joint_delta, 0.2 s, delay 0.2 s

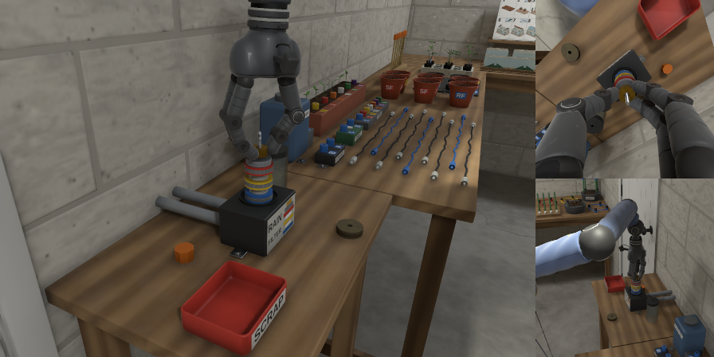R joints 117 18 -100 105 -80 23 111, 698 49 173, 3 4 -100, 42 91 5, 16, tips 0 -20 176, 15 20 178, -15 17 178. Torso joints 515. Camera 272 492 398, 61 -67 -42, -73 -68 2

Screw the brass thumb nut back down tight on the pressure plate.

R481500528503470478807485t500508497i500495498m500494498
